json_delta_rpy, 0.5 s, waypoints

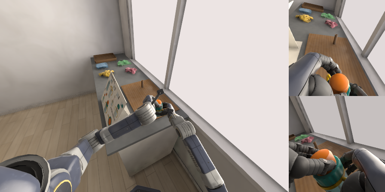R 565 -6 136, 38 74 -55, 92 -35 16, 52, tips 15 14 124, 21 81 125, 4 81 125, -12 78 122, -27 76 109. L 558 5 200, 52 -56 -64, -73 -68 0, 39, tips 15 -20 124, 23 -73 125, 7 -74 125, -10 -43 56, -22 -42 51. Base. Head 10 40. Camera 117 14 624, 75 13 -65, 17 -99 0

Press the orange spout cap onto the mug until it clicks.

{"right": {"position": {"x": 0.2, "y": -1.2, "z": -2.7}, "rotation": {"roll": -0.1, "pitch": 0.3, "yaw": -0.1}, "grip": 0.39, "thumb": {"thumb_x": 0.6, "thumb_y": 43.0, "thumb_z": -14.0}, "index": {"index_x": -0.4, "index_y": -24.6, "index_z": -4.8}, "middle": {"middle_x": 0.5, "middle_y": -13.3, "middle_z": -2.8}, "ring": {"ring_x": 0.6, "ring_y": -5.3, "ring_z": -0.8}, "little": {"little_x": 0.0, "little_y": -0.1, "little_z": 0.0}}, "left": {"position": {"x": -0.7, "y": 1.5, "z": 4.6}, "rotation": {"roll": -0.1, "pitch": -0.2, "yaw": 0.0}, "grip": 0.27, "thumb": {"thumb_x": -0.7, "thumb_y": 1.1, "thumb_z": 0.2}, "index": {"index_x": 0.6, "index_y": -0.8, "index_z": 0.4}, "middle": {"middle_x": -0.7, "middle_y": -1.2, "middle_z": 0.4}, "ring": {"ring_x": -0.5, "ring_y": 0.6, "ring_z": 0.1}, "little": {"little_x": 0.3, "little_y": 0.0, "little_z": -0.1}}, "head": {"pan": -0.2, "tilt": 0.0}}
